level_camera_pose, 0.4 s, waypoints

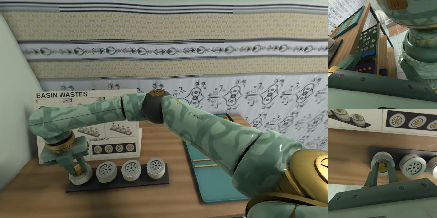R -299 430 279, 0 100 0, 93 0 37, 26. L -142 524 9, 84 45 30, -6 63 -77, 110. Base. Head -43 33. Camera 506, 0 54 84, 100 0 0
R425607320500600500593500537026 L465631252584545530494563423110 B500500500 E500500

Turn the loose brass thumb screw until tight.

R425607320500600500524500597026
